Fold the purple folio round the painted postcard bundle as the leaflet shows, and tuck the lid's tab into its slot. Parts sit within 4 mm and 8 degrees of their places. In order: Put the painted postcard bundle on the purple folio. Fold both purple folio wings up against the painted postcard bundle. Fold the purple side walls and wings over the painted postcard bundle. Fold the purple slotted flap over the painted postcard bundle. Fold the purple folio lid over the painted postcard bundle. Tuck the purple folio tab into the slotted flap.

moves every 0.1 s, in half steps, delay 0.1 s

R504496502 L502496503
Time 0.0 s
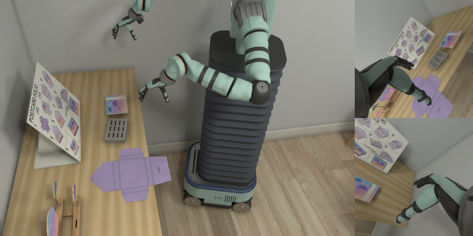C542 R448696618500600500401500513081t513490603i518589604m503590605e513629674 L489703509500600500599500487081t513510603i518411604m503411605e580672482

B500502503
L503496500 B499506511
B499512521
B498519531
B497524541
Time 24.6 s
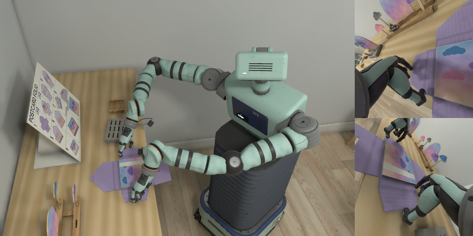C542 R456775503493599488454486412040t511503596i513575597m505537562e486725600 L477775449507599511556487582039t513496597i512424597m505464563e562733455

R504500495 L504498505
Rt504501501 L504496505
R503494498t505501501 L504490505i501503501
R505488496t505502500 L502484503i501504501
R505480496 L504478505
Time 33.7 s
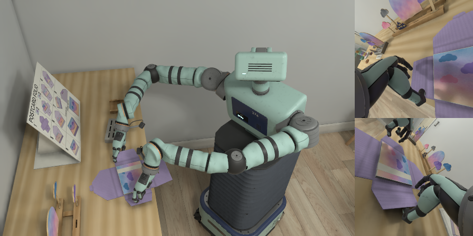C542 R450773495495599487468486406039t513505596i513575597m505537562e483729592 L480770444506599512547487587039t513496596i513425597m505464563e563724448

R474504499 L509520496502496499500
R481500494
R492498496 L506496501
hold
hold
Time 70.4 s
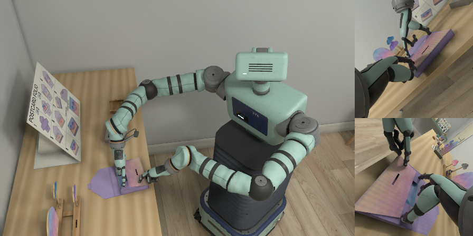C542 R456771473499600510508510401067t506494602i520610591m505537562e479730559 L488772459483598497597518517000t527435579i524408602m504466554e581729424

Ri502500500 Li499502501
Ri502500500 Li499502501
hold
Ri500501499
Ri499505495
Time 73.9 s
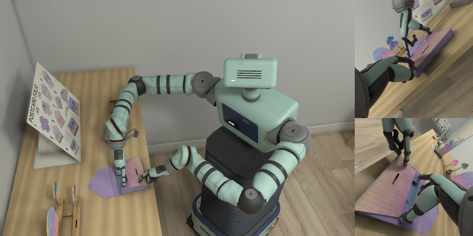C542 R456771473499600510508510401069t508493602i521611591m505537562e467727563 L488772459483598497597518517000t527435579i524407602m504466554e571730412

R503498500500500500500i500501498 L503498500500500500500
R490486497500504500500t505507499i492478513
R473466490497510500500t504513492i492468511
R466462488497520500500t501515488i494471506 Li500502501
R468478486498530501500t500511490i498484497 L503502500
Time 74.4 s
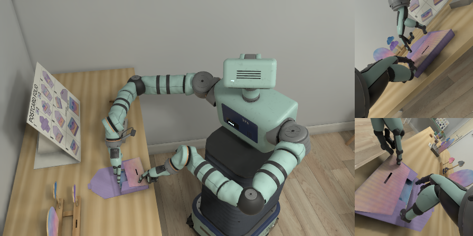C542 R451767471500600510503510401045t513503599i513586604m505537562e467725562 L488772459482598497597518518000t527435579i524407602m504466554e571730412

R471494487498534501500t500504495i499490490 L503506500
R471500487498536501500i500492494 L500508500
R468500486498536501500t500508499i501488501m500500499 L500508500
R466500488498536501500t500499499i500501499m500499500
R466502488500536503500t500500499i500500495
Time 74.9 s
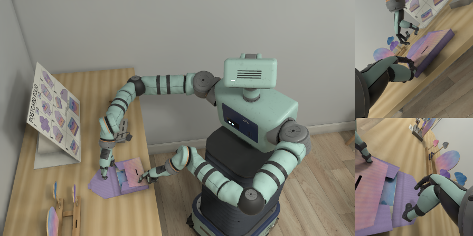C542 R442766468503600508470509405026t513513591i513567598m505537562e466723558 L488773459481598497597519517000t527435579i524406602m504466554e572731412

R468502486500536503500m500500501 Li500504501
R468500486498536501500i500499497
R468502486498536501500t501508499i501493500m500500499
R469502488500536503500t500499500i500499500m501500500
R472504488500536503500t500498500m501500500 Li500504502
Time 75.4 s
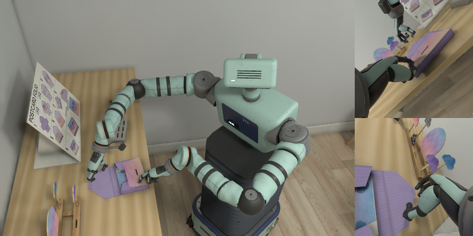C542 R432767464505600506437508423023t513515590i513565592m505536562e466723550 L488773459481598497597519517000t527435579i524407601m504466554e572731412

R473516490498528504500m500500501 Li500505502
R473534490495514506500m499500500
R478542494
R489536495502502499500
R499522498503500498500
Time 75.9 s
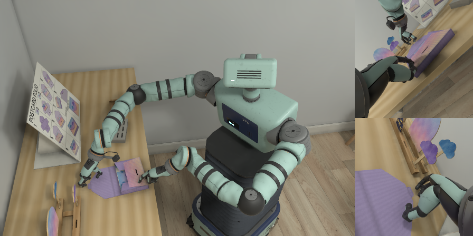C542 R425776461505600504426506433028t513511591i513568592m505537562e467727545 L487773459481598497597519517000t527435579i524407602m504466554e572731412

R502508499502500499500
hold
hold
R511500505 Li499505502
R518500507
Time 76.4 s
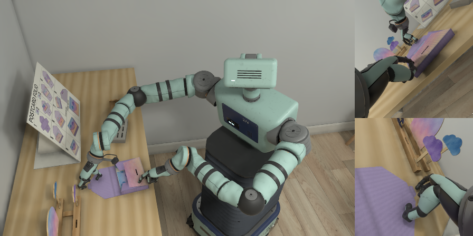C542 R425777461505600504426507433028t513511591i513568591m505537562e467728545 L488773459481598497597519517000t527435579i524407602m504466554e572731412

R516500505
R512500503500500500500 Li500506502
R512502503
R511502502500498503500
R510502500i501495500
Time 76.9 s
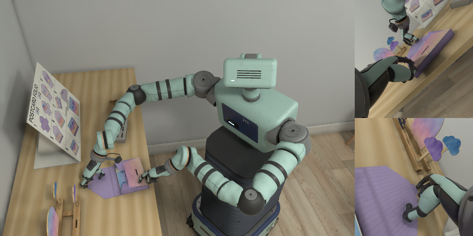C542 R428777462504600503426505433031t513511591i512572592m505537562e467728547 L487773459481598497597519517000t527435579i524408602m504466554e572731412

Ri501494500
R508500501498500501500i501493500
R508500501497500502500i501492499
R507500500497498502500i501491499
R507498500495498504500i501490499 Li500505502
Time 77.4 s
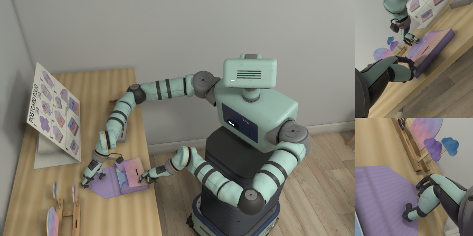C542 R428777462501600501426501433030t513511591i512572592m505537562e467728549 L487773459481598497597519517000t527435579i524408602m504466554e572731412

R507498500496498505500
R510498500496498505500i502490498 Li500504502
R510498500495498506500i502489498
R508496501493498508500i502489497
R510496500493498508500
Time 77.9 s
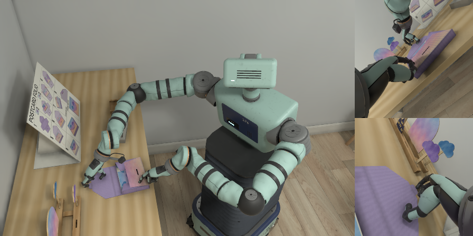C542 R428776463495600496426494433029t513511591i513569592m505537562e467729552 L488772459481598497597519517000t527435579i524410603m504466554e572731412

R510496500491498509500i502490497
Ri502490497
hold
hold
Ri501495500 Li500502500
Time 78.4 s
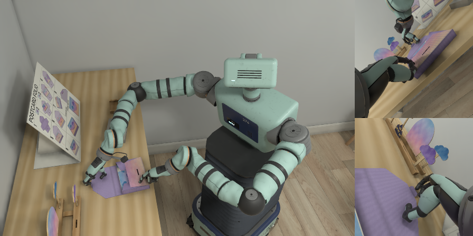C542 R429775462491599492426488433026t513511591i514562588m505537562e467729554 L488772459481598497597519517000t527435579i524410603m504466554e572731412

Ri499500502 Li500502500
Ri499503503 Li500501500
R501502502i498505504
Ri498507504
Ri498508504 Li500501500
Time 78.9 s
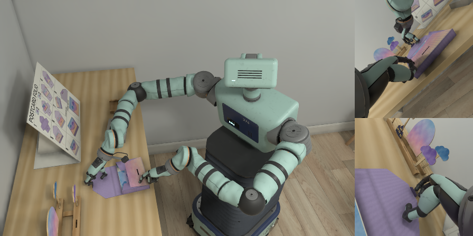C542 R430775462491599492427488433025t513511591i514560589m505537562e467729554 L488773459481598497597519517000t527435579i524409602m504466554e572731412

Ri498509504
Ri498508504
Ri499506503 Li500500501
hold
Ri500499500
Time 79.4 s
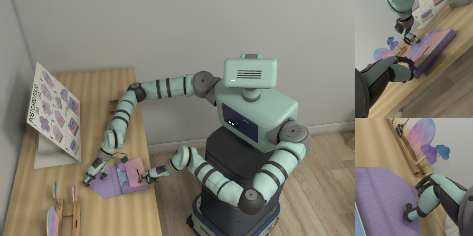C542 R429776462491599492427488433030t512511591i512572593m505537562e467730554 L488773459481598497597519517000t527435579i524409602m504466554e572731412

Ri500498499
Rt501500500
R503498500i501497498
R505498504498502501500i500496498
R506498505497502502500i501496499 L502506499i500499500
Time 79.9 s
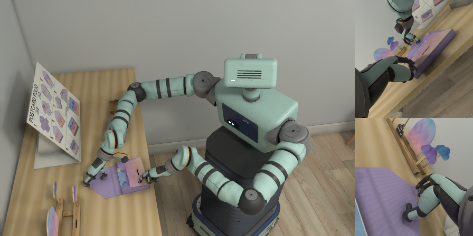C542 R430776462491599492426488433030t513511591i512571592m505537562e467730554 L488773459481598497597519517000t527435579i524409603m504466554e572731412

R506498505496500505500i501495499
R509498506495500506500 Li500499499
R511498505496500505500i500496500 Li500499499
R510500503i500497500
R510500503502500499500e499494498 Li500501500
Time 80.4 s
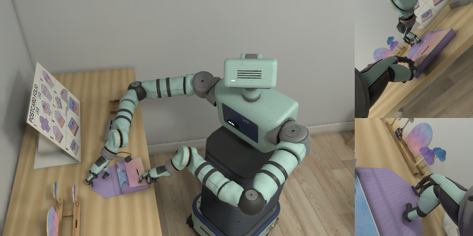C542 R431776463487598488427482434028t513511591i513567591m505537562e467730558 L488773459481598497597519517000t527435579i524407601m504466554e572731412

R511500505504500495500
R511500502507500492500
R508500501509500491500t500499500 Li500502501
R506500501509500491500i500501501
R503500500507500490500
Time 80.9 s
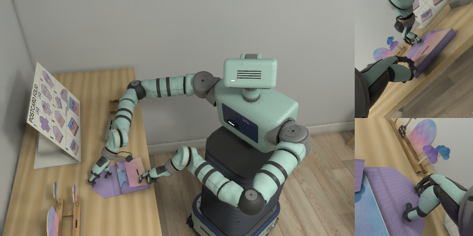C542 R434776464492599494426490434027t513511591i513566591m505537562e467728557 L488773459481598497597519517000t527435579i524407601m504466554e572731412

R503500500509500489500
R501500502510500490500 Li500503501
R500498500509500491500i499502500
R502498499505500494500i499502500 Li499503502
R502498499503500498500 Li499503502
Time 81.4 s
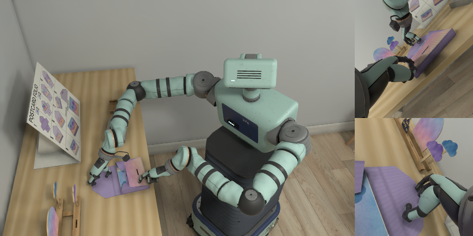C542 R434776465501600501426502433028t513511591i513566591m505537562e466727553 L488773459481598497597519517000t527435579i525407601m504466554e572731412

R500498500500500500500i500502500
R497494500495500506500
R494488499493500508500
R493484498i499501501
R486484495502496499500
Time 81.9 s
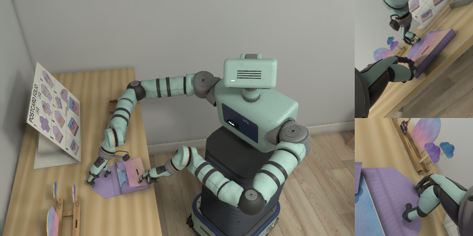C542 R433775464499600499426498433029t513511591i513568591m505537562e466727554 L488773459481598497597519517000t527435579i524407602m504466554e572731412

R479490495509484491500
R478498496510476490500i500499500
R483506500505474496500
R490512503502476499500
R498514504500480500500
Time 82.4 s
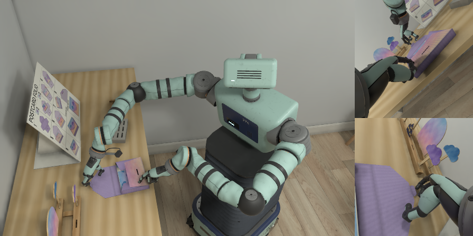C542 R427775464503600504440505420030t513511591i513569591m505537562e467727550 L488773459481598497597519517000t527435579i524407602m504466554e572731412

R502512503500488500500i500498500
R506506501500494500500
Ri501495499 Li500503501
Ri501494499
Ri501493499 Li500503501
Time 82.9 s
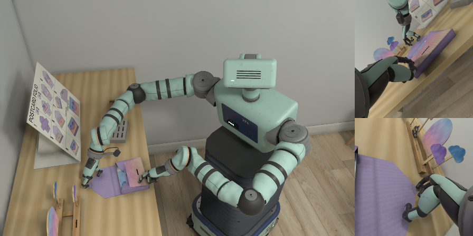C542 R427777464503600504445505417031t513511591i512572592m505537562e467728550 L488773459481598497597519517000t527435579i524408602m504466554e572731412

R506498498500506500500i501492499
R502498493500522500500i501492498
R504498492502532499500i501492498
R508498497502534499500
R512500499501526502500
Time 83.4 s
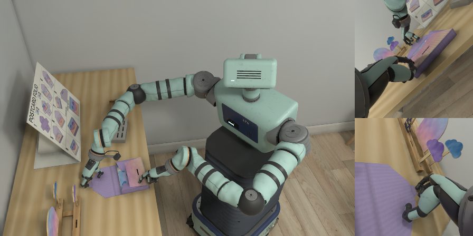C542 R427777463504600504431506428028t513511591i513567591m505537562e467728549 L488773459481598497597519517000t527435579i524408602m504466554e572731412

R513500501
R511500502498504501500
R511500502497500502500
R511498502496500505500
R510498500495500506500
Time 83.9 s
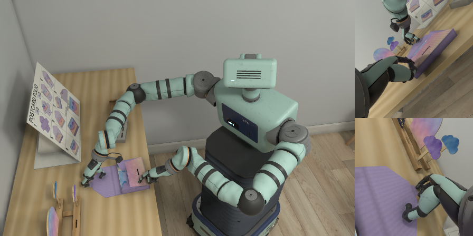C542 R428777464502600502425503434030t513511591i513569591m505537562e467727550 L488773459481598497597519517000t527435579i524409602m504466554e572731412

R510496500493500508500i501493499 Li500502500
R510496500491498509500
R510496500491498509500
R510496500491500509500i501492499 Li500503501
R509496499493500508500
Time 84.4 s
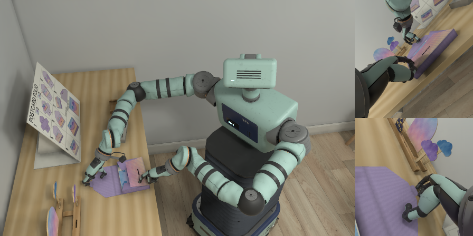C542 R429776464494600495425492435029t513511591i513569592m505537562e467728554 L488773459481598497597519517000t527435579i524409602m504466554e572731412

hold
R507502500500498500500i501493498
hold
Ri501495499 Li499503502
hold
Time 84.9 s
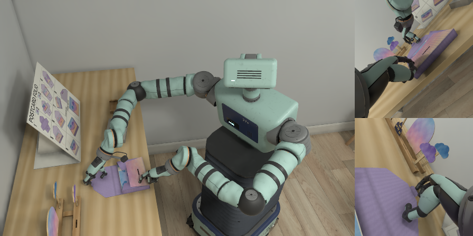C542 R429776463492599493425490434027t513511591i514564590m505537562e467729555 L488773459481598497597519517000t527435579i524409602m504466554e572731412

Ri500498501
Ri500500502 Li500501501
Ri500502502
R503498500502502499500i500503501
R508496501505504494500i499504500e499488486 Li500501500
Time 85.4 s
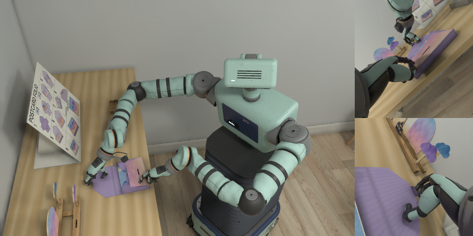C542 R430776464493600494425490434027t513511591i514563591m505537562e467729555 L488773459481598497597519517000t527435579i524408603m504466554e572731412

R511494502509506491500 Li499500500
R511494502i499503500
R512496503503500498500
R510496503502500496500
R508498501504500495500 Li500501500
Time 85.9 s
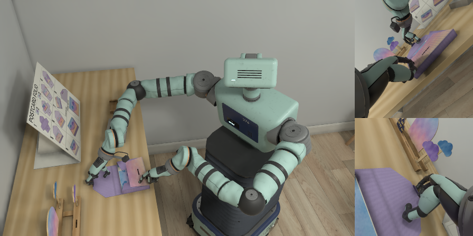C542 R432776464498600499423498436030t513511591i513569592m505537562e466726553 L488773459481598497597519517000t527435579i524408602m504466554e572731412

R508500501505500494500
R507500500507500492500i500498500 Li501500500
R506500501507500492500
R503500500505500494500i500498500
R501500502504500495500i500498499
